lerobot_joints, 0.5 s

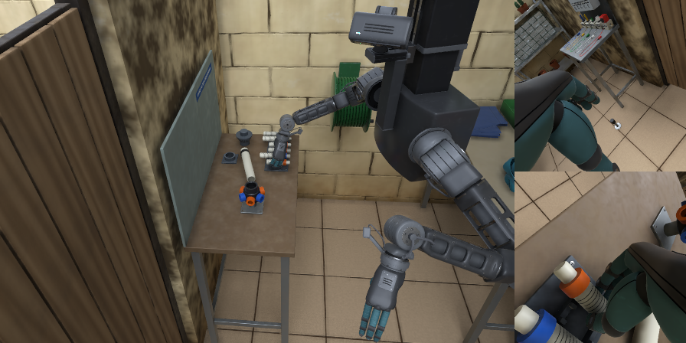R joints -30 53 10 93 73 -51 -97, 357 -541 837, 25 -41 -88, 26 90 -34, 21, tips 15 28 124, 21 63 125, 4 64 125, -13 61 122. L joints -42 54 53 138 40 -95 63, 345 529 1163, 5 1 -100, -60 -80 -3, 96, tips 15 12 123, 21 -106 124, 4 -106 125, -13 -107 122. Torso joints 492. Base. Camera 679 1020 2054, -11 -77 -62, -98 18 -4
{"right_j1.pos": -29.6, "right_j2.pos": 53.4, "right_j3.pos": 9.9, "right_j4.pos": 92.9, "right_j5.pos": 73.4, "right_j6.pos": -51.1, "right_j7.pos": -96.8, "right_grip.pos": 22, "right_thumb_x.pos": 15.2, "right_thumb_y.pos": 27.6, "right_thumb_z.pos": 124.3, "right_index_x.pos": 21.3, "right_index_y.pos": 63.3, "right_index_z.pos": 125.3, "right_middle_x.pos": 4.0, "right_middle_y.pos": 64.5, "right_middle_z.pos": 125.0, "right_ring_x.pos": -12.6, "right_ring_y.pos": 61.0, "right_ring_z.pos": 122.2, "left_j1.pos": -41.6, "left_j2.pos": 53.9, "left_j3.pos": 53.4, "left_j4.pos": 137.9, "left_j5.pos": 39.6, "left_j6.pos": -94.9, "left_j7.pos": 62.5, "left_grip.pos": 100, "left_thumb_x.pos": 15.0, "left_thumb_y.pos": 12.0, "left_thumb_z.pos": 123.1, "left_index_x.pos": 21.1, "left_index_y.pos": -105.6, "left_index_z.pos": 124.2, "left_middle_x.pos": 4.0, "left_middle_y.pos": -106.2, "left_middle_z.pos": 125.3, "left_ring_x.pos": -12.6, "left_ring_y.pos": -106.9, "left_ring_z.pos": 121.5, "t1.pos": 491.5, "forward.pos": 0.0, "left.pos": 0.0, "turn_left.pos": 0.0}

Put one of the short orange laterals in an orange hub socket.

{"right_j1.pos": -33.2, "right_j2.pos": 58.7, "right_j3.pos": 15.7, "right_j4.pos": 104.5, "right_j5.pos": 74.5, "right_j6.pos": -57.3, "right_j7.pos": -91.1, "right_grip.pos": 6, "right_thumb_x.pos": 16.8, "right_thumb_y.pos": 45.4, "right_thumb_z.pos": 118.7, "right_index_x.pos": 20.3, "right_index_y.pos": 54.3, "right_index_z.pos": 122.3, "right_middle_x.pos": 4.0, "right_middle_y.pos": 59.5, "right_middle_z.pos": 123.0, "right_ring_x.pos": -12.5, "right_ring_y.pos": 57.7, "right_ring_z.pos": 121.0, "left_j1.pos": -41.6, "left_j2.pos": 53.9, "left_j3.pos": 53.4, "left_j4.pos": 137.9, "left_j5.pos": 39.7, "left_j6.pos": -94.9, "left_j7.pos": 62.5, "left_grip.pos": 100, "left_thumb_x.pos": 15.0, "left_thumb_y.pos": 12.0, "left_thumb_z.pos": 123.1, "left_index_x.pos": 21.1, "left_index_y.pos": -105.6, "left_index_z.pos": 124.2, "left_middle_x.pos": 4.0, "left_middle_y.pos": -106.2, "left_middle_z.pos": 125.3, "left_ring_x.pos": -12.6, "left_ring_y.pos": -106.9, "left_ring_z.pos": 121.5, "t1.pos": 491.5, "forward.pos": -0.1, "left.pos": 0.0, "turn_left.pos": 0.0}
